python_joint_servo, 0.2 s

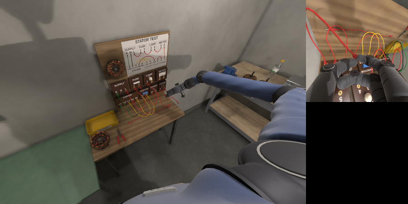R joints 52 68 -67 96 -39 5 1, 831 -428 223, 47 50 -73, -41 85 33, 0, tips 0 -11 174, 15 8 172, -15 -25 120. Torso joints 934. Base. Head -20 45. Camera 133 -37 931, 66 -23 -72, -34 -94 0
arm.servo_j([0.903, 1.193, -1.163, 1.672, -0.687, 0.084, 0.013])
arm.gripper.move(0.000)
arm.move_thumb(0.000, -0.011, 0.174)
arm.move_index(0.015, 0.008, 0.172)
arm.move_middle(-0.015, -0.025, 0.120)
torso.move(0.934)
base.move(0.000, 0.000, 0.000)
head.move(-0.342, 0.792)

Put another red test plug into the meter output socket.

arm.servo_j([0.898, 1.209, -1.133, 1.694, -0.666, -0.020, 0.147])
arm.move_thumb(0.000, 0.009, 0.162)
arm.move_index(0.015, -0.013, 0.160)
base.move(0.000, 0.000, 0.001)
